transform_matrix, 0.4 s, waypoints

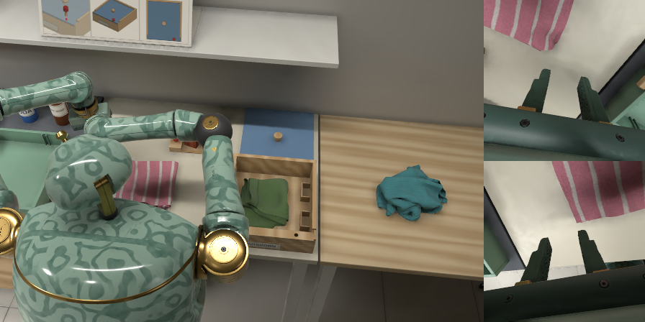R 407 141 111, 1 14 -99, 0 -99 -14, 37. L 544 193 129, 1 -11 -99, -28 95 -11, 38. Base. Camera -398 -320 1213, 64 6 -77, 11 -99 2
right matrix: 1.000 0.001 0.012 0.407 -0.001 -0.990 0.139 0.141 0.012 -0.139 -0.990 0.111; gripper: 0.037
left matrix: -0.961 -0.277 0.014 0.544 -0.277 0.954 -0.113 0.193 0.018 -0.112 -0.994 0.129; gripper: 0.038
base: 0.000 0.000 0.000

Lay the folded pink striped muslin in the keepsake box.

right matrix: 1.000 0.001 0.012 0.404 -0.001 -0.985 0.171 0.131 0.012 -0.171 -0.985 0.134; gripper: 0.040
left matrix: -0.939 -0.343 0.008 0.539 -0.342 0.937 -0.067 0.198 0.015 -0.066 -0.998 0.150; gripper: 0.040
